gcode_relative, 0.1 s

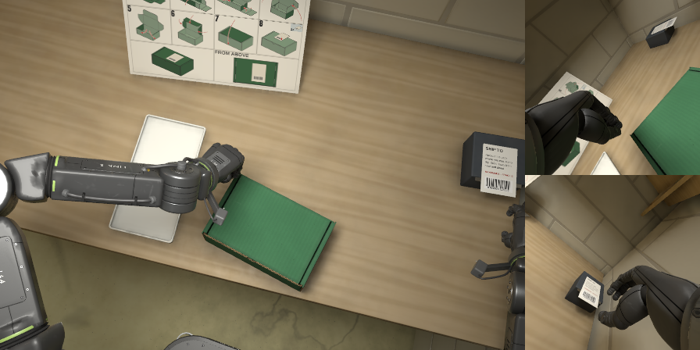R 601 -446 1027, 34 -1 -94, 94 -1 34, 28, tips 13 19 105, 18 59 105, 3 59 106, -10 60 102, -24 62 92. L 529 86 1009, 8 -3 -100, -94 33 -9, 0, tips 12 -36 104, 18 -42 105, 4 -41 105, -11 -42 102, -23 -44 92. Base. Camera 218 -82 2043, 30 10 -95, 33 -94 0

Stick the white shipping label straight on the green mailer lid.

T1 G91 G1 X4.8 Y0.1 Z-9.8 A0.1 B-3.1 C-0.5 S27.5
